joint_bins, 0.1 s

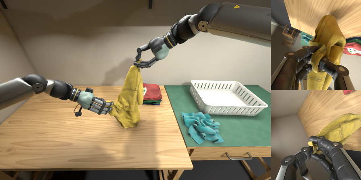R joints 125 30 -113 81 -31 44 -74, 654 6 405, 15 74 -65, -30 -59 -75, 0, tips 0 -9 144, 23 -5 144, 0 9 149, -23 -6 144. L joints 88 65 -89 104 -41 34 -10, 559 152 208, 12 -83 -54, 92 29 -25, 0, tips 0 4 142, 23 -3 144, 0 -12 147, -23 -3 144. Torso joints 660. Base. Head 2 36. Camera 143 4 622, 81 3 -59, 4 -100 0

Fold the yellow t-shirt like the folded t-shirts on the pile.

123 126 128 131 127 116 135 0 128 128 128 128 128 128 128 128 128 128 128 128 132 134 133 135 123 123 143 0 128 128 128 128 128 128 128 128 128 128 128 128 128 128 128 128 128 128
